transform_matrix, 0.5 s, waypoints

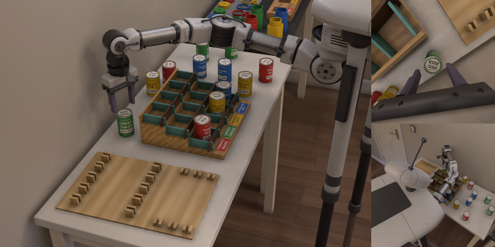R 754 419 118, 0 0 -100, 15 99 0, 64. Base. Camera -316 1442 1056, 51 -64 -57, -80 -60 -3
matrix: -0.989 0.150 -0.002 0.754 0.150 0.989 0.000 0.419 0.002 0.000 -1.000 0.118; gripper: 0.064
base: 0.000 0.000 0.000

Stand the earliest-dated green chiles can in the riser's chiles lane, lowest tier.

matrix: -0.989 0.150 -0.002 0.753 0.150 0.989 -0.001 0.419 0.002 -0.002 -1.000 0.075
